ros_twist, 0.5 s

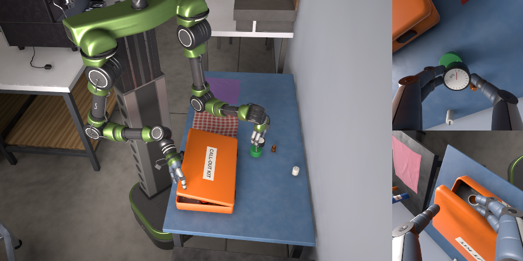R 415 -142 132, 47 -8 -88, -87 15 -47, 66, tips 0 -42 145, 12 41 147, -12 41 147. L 428 344 90, 0 -1 -100, -19 98 -1, 45, tips 0 31 145, 12 -30 146, -12 -32 146. Base. Camera 1193 -590 1334, -58 41 -70, 61 79 -5

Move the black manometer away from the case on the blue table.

right_twist: {linear: {x: 0.000, y: 0.001, z: 0.000}, angular: {x: 0.00, y: 0.00, z: 0.00}}
right_gripper: {position: 0.065}
right_thumb: {thumb_x: 0.000, thumb_y: 0.000, thumb_z: 0.000}
right_index: {index_x: 0.000, index_y: 0.000, index_z: 0.000}
right_middle: {middle_x: 0.000, middle_y: 0.000, middle_z: 0.000}
left_twist: {linear: {x: -0.094, y: 0.152, z: -0.077}, angular: {x: 0.02, y: -0.02, z: 0.29}}
left_gripper: {position: 0.030}
left_thumb: {thumb_x: 0.000, thumb_y: 0.000, thumb_z: 0.000}
left_index: {index_x: 0.000, index_y: 0.000, index_z: 0.000}
left_middle: {middle_x: 0.000, middle_y: 0.000, middle_z: 0.000}
cmd_vel: {linear: {x: 0.000, y: 0.000}, angular: {z: 0.000}}
